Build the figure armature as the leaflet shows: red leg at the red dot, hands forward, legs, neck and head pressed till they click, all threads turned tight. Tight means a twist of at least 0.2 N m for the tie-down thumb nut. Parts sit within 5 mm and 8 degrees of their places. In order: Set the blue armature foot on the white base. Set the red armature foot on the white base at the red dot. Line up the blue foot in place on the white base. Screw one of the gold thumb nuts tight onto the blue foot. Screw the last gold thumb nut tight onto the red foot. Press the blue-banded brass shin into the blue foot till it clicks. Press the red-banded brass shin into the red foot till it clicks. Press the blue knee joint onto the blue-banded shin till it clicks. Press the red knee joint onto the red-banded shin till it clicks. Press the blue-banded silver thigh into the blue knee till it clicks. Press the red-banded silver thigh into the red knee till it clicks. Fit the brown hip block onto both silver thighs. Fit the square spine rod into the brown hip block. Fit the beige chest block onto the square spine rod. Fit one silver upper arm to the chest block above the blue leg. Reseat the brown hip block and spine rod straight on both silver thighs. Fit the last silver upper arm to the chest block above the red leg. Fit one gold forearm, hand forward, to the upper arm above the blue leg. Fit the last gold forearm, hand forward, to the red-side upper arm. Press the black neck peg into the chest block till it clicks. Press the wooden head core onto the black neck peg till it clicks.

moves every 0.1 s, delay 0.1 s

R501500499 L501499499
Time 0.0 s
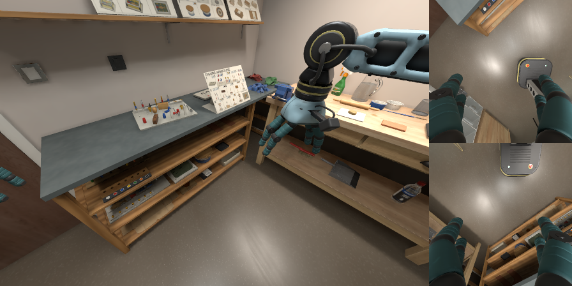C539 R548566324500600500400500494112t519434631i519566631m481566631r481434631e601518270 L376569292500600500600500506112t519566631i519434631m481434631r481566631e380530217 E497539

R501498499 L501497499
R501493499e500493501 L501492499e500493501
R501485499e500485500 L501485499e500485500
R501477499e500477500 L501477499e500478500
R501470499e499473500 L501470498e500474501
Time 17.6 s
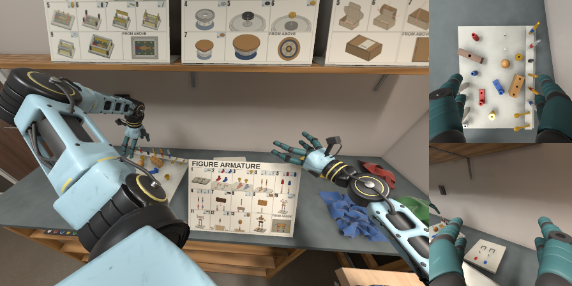C539 R574584344465508594594500535112t519434631i519566631m481566631r481434631e591586216 L413619395473596509531500595112t519566631i519434631m481434631r481566631e422532321 E555538

E551500
hold
hold
hold
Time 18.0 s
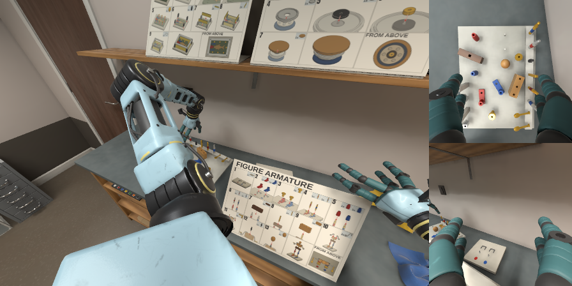C539 R605584317494508600600500506112t519434631i519566631m481566631r481434631e584586190 L465619412477596516558500582112t519566631i519434631m481434631r481566631e452532339 E572538

hold
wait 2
L500497497498506500500t500494500i500506500m500506500r500494500
L502495495496513500500t500488500i500512500m500512500r500488500
L504497492492525500500t500488500i500512500m500512500r500488500
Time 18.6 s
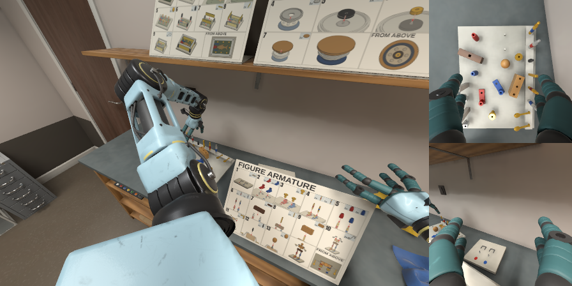C539 R606584316495508600600500505112t519434631i519566631m481566631r481434631e583586189 L467619413477596516560501580112t519565631i519435631m481435631r481565631e453532339 E572538

L505502490490534500500t500489500i500511500m500511500r500489500
L506507489488541500500t500489500i500511500m500511500r500489500
L507509488488544499500t500489500i500511500m500511500r500489500
L507510488488545498500t500489500i500511500m500511500r500489500
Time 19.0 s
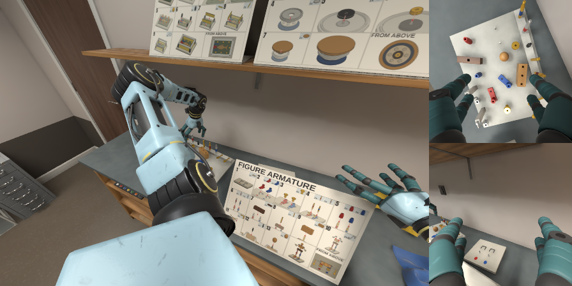C539 R606584316495508600600500505112t519434631i519566631m481566631r481434631e583586189 L469619410482598513584508554085t519550631i519448631m481448631r481552631e451533339 E572538

L507510488489546498500t500489500i500511500m500511500r500489500
L507511488490546497500t500490500i500511500m500511500r500489500
L507512488491546496500t500495500i500504500m500504500r500496500
L507517488492546496500t500497500i500505500m500505500r500495500
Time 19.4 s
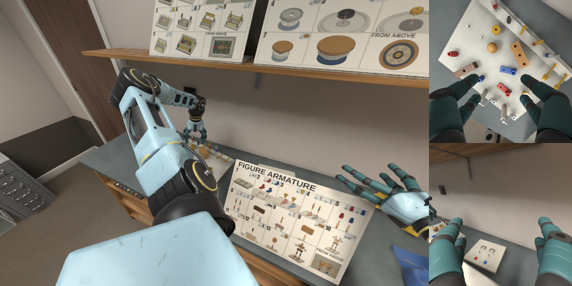C539 R606584316495508600600500505112t519434631i519566631m481566631r481434631e583586189 L472623406490599507599510501060t519537631i519461631m481461631r481539631e449536338 E572538

L507524488493544496500t500498499
L506536490495538496500t500493499i500510499m500510499r500490499
L504546492496529496500t500497499i500503499m500503499r500497499
L503551495498519497500t500501501i500501500m500501500r500499500
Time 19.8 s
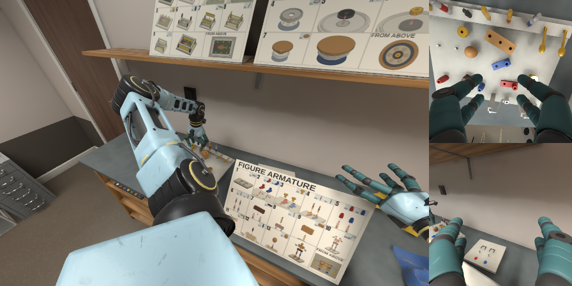C538 R606584316495508600600500505112t519434631i519566631m481566631r481434631e583586189 L474631403496600502587504451050t519532631i519466631m481466631r481534631e448540340 E572538

L501550496499512498500t500503501
L500541497i500498500m500498500r500502500
L499530497t500501500
L499517498
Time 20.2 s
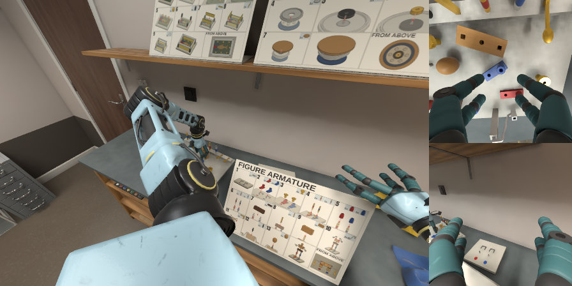C539 R606584316495508600600500505112t519434631i519566631m481566631r481434631e583586189 L475649401500600500577500436049t519533631i519467631m481467631r481533631e451548344 E572538

hold
hold
hold
hold
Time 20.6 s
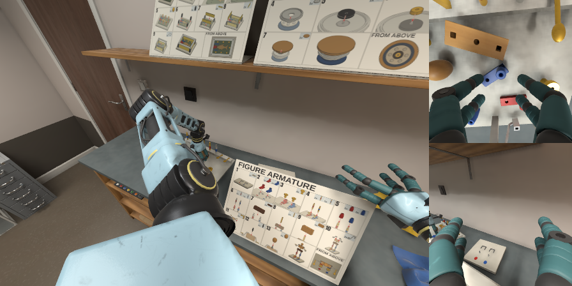C539 R606584316495508600600500505112t519434631i519566631m481566631r481434631e583586189 L475653401500600500576500436051t519533631i519467631m481467631r481533631e453550345 E572538

L499504498t500495500i500505500m500505500r500495500
L500508498
L500511498t500495500
L499511499t500494500i500505500m500505500r500495500
L499509499t500495500i500505500m500505500r500495500
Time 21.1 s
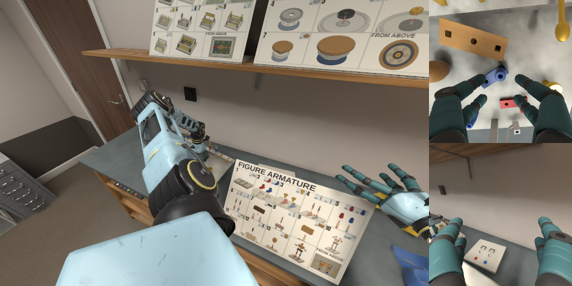C539 R606584316495508600600500505112t519434631i519566631m481566631r481434631e583586189 L475655401500600500576500436042t519529631i519470631m481470631r481530631e453551346 E572538

L499507499t500494500i500505500m500505500r500495500
Lt500494500i500505500m500505500r500495500
Lt500494500i500505500m500505500r500495500
L500500499t500494500i500505500m500505500r500495500
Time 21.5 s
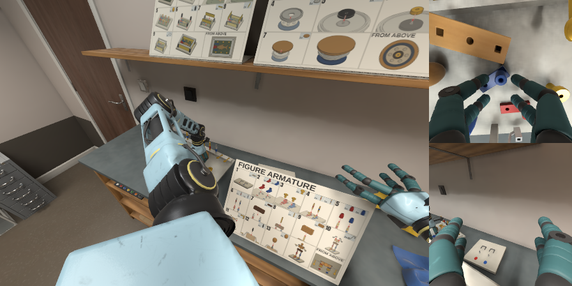C539 R605584316495508600600500505112t519434631i519566631m481566631r481434631e583586189 L475658401500600500576500436031t519522631i519476631m481476631r481524631e455553347 E572538

Lt500494500i500505500m500505500r500495500
Lt500494500i500505500m500505500r500495500
Lt500494500i500505500m500505500r500495500
Lt500494500i500505500m500505500r500495500
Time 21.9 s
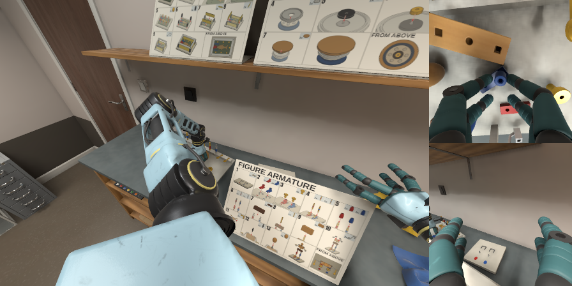C539 R606584316495508600600500505112t519434631i519566631m481566631r481434631e583586189 L475659401500600500576500436018t519515631i519481631m481481631r481519631e455553347 E572538

Lt500499499i500500501m500505500r500495500
Lt500500499i500499500m500505500r500495500
Li500500499m500505500r500495500
Lm500505500r500495500
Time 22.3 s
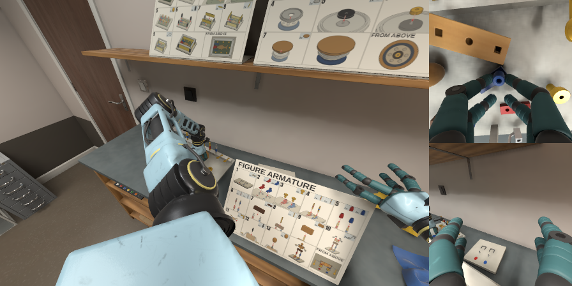C539 R606584316495508600600500505112t519434631i519566631m481566631r481434631e583586189 L475659401500600500576500436015t519513631i519482632m481487631r481513631e455553347 E572538

Lm500505500r500495500
Lm500505500r500495500
Lm500505500r500495500
Lt500498499i500504499m500503499r500497499
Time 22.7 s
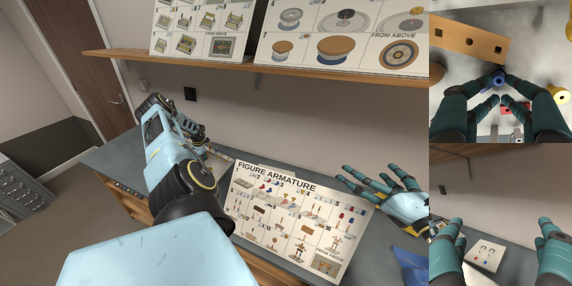C539 R605584316495508600600500505112t519434631i519566631m481566631r481434631e583586189 L475659401500600500576500436016t519513631i519481631m481492631r481508631e455553347 E572538

Lt500493497i500512496m500510495r500490495
L500494498t500488495i500519492m500517490r500483490
L501486498t500487494i500520491m500519489r500482489e493495495
L507474496500498500500i500520492r500482490e490492494
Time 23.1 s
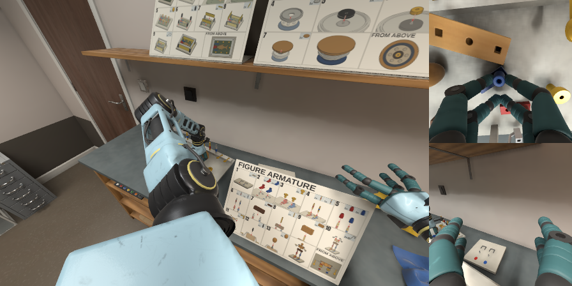C539 R606584316495508600600500505112t519434631i519566631m481566631r481434631e583586189 L475658401500600500576500436012t519512630i519483630m481494630r481506630e455553347 E572538

L517464493500494500500
L531459489500490500500t500488495
L544461486500485500500
L556467483500482500500
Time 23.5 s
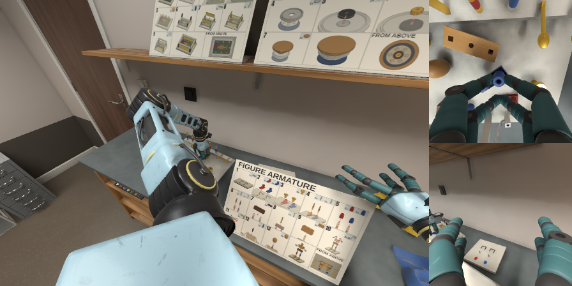C539 R606584316495508600600500505112t519434631i519566631m481566631r481434631e583586189 L481648400500600501580501440011t519511630i519484631m481495630r481505630e451548344 E572538

L564474481500479500500
L569480479500478500500
L571485478500477499500
L573488478500476499500
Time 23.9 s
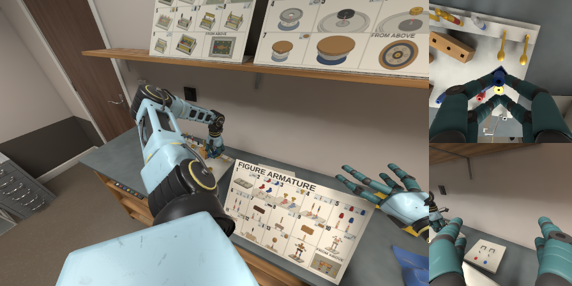C539 R606584316495508600600500505112t519434631i519566631m481566631r481434631e583586189 L501638394499600501592501460011t519511630i519484631m481495630r481505630e454547345 E572538

L573492477500476499500
L574494477500475500500
L574497477500476499500
L574500477500476499500
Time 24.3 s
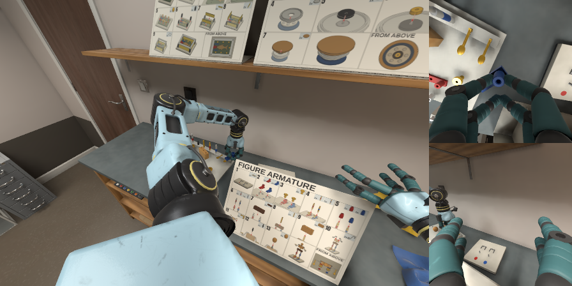C539 R605584316495508600600500505112t519434631i519566631m481566631r481434631e583586189 L526635387499600500599501487011t519511630i519484631m481495630r481505630e464555351 E572538

L574503477501476499500
L574505477501475500500e561539501
L574508477501476500500
L573510477501476500500
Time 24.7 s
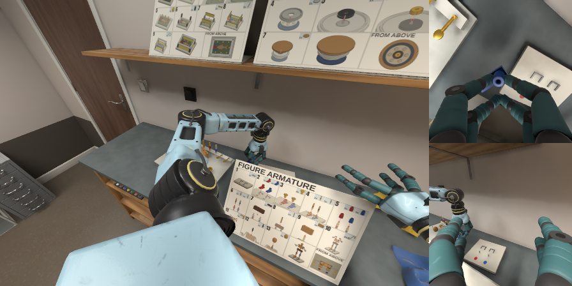C539 R605584316495508600600500505112t519434631i519566631m481566631r481434631e583586189 L552636380499600500599501516011t519511630i519484631m481495630r481505630e481570354 E572538

L571512477501477499500
L567515479502479499500
L561518481502481499500
L548520484502484499500
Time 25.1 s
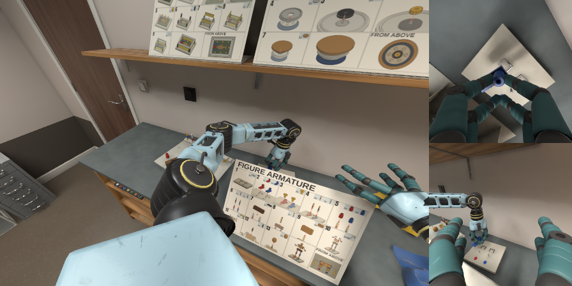C539 R605584316495508600600500505112t519434631i519566631m481566631r481434631e583586189 L577641373499600499590501543011t519511630i519483631m481495630r481505630e504579349 E572538

L532520489501489499500t500489496i500521491
L517516494501494499500
hold
L501504499
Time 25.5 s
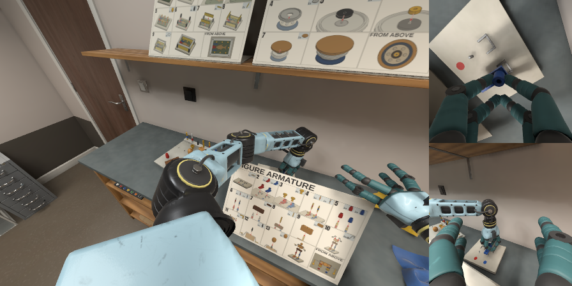C538 R605584317495508600600500505112t519434631i519566631m481566631r481434631e582586189 L590647369499600499583501556011t519512630i519484631m481495630r481505630e519582341 E572538

hold
L499500499501500500500
L499499498
hold
